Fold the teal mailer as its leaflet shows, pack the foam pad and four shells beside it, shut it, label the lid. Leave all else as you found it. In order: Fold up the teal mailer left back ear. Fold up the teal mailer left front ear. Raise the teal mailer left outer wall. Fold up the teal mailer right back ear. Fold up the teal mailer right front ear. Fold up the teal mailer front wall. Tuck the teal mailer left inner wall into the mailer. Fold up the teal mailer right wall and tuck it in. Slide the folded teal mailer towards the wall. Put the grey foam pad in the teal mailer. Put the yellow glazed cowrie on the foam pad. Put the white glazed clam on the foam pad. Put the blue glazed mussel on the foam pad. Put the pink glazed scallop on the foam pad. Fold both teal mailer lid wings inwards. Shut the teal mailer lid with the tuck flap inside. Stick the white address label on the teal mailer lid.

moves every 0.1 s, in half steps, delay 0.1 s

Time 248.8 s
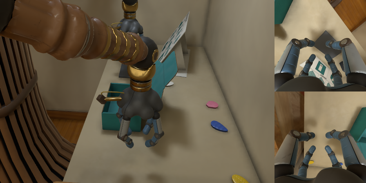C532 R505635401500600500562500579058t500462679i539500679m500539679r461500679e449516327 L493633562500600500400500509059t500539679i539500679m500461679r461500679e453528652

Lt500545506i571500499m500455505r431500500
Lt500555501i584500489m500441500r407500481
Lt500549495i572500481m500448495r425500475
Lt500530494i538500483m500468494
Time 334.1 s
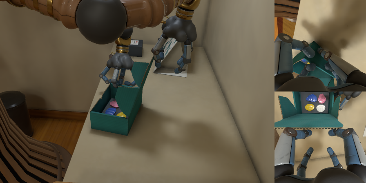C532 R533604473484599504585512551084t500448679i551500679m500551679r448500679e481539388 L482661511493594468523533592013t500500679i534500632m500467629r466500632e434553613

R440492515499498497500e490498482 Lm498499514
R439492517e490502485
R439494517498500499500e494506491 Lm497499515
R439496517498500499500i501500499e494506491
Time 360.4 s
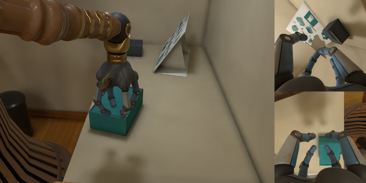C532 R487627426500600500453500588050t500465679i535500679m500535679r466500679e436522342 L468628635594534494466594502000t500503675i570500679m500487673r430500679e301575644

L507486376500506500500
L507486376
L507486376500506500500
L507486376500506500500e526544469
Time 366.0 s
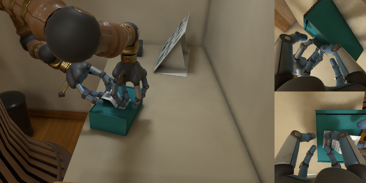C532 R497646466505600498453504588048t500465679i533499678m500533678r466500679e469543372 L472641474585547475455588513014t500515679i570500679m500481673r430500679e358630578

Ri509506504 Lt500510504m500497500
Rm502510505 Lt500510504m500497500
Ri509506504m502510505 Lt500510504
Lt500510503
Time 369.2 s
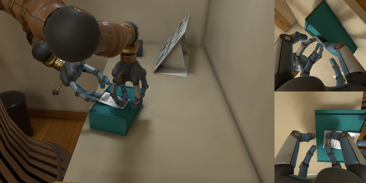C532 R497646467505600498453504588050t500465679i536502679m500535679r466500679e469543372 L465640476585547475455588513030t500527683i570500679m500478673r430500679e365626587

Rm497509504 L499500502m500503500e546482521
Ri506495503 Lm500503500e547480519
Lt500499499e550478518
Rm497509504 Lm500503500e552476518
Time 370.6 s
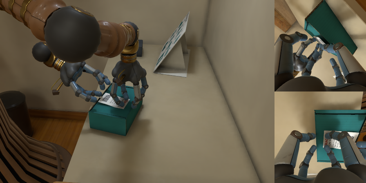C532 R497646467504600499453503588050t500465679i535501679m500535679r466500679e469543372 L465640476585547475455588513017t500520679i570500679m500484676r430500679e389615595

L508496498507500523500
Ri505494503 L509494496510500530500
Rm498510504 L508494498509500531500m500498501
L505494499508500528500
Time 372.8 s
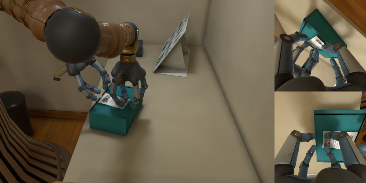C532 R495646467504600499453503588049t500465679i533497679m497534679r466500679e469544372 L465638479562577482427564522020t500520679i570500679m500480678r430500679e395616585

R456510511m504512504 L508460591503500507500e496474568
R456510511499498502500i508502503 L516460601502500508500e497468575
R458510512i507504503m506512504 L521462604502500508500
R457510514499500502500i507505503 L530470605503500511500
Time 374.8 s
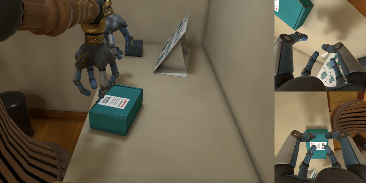C532 R468618443500600500453500588050t500465679i535500679m500535679r466500679e443524346 L487623542541591488413543526020t500520679i570500679m500480678r430500679e393594624

hold
hold
L497498501
hold
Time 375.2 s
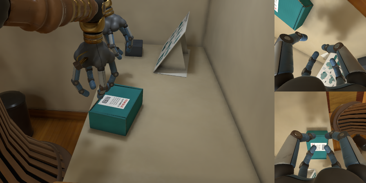C532 R467617441500600500453500588050t500465679i535500679m500535679r466500679e439521344 L487623542541591488413542526020t500520679i570500679m500480678r430500679e393594624

hold
R496496502
L495498501
hold
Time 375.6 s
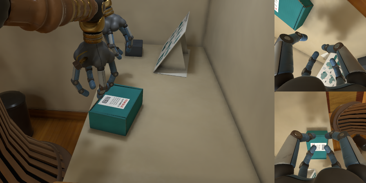C532 R467617441500600500453500588050t500465679i535500679m500535679r466500679e439521344 L487623542541591488413542526020t500520679i570500679m500480678r430500679e393594624

hold
hold
hold
hold
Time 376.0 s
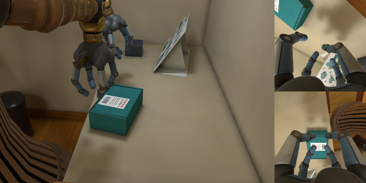C532 R467617441500600500453500588050t500465679i535500679m500535679r466500679e439521344 L487623542541591488413542526020t500520679i570500679m500480678r430500679e393594624

hold
hold
hold
hold
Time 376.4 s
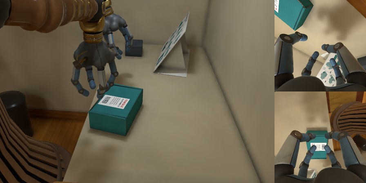C532 R467617441500600500453500588050t500465679i535500679m500535679r466500679e439521344 L487623542541591488413542526020t500520679i570500679m500480678r430500679e393594624

done
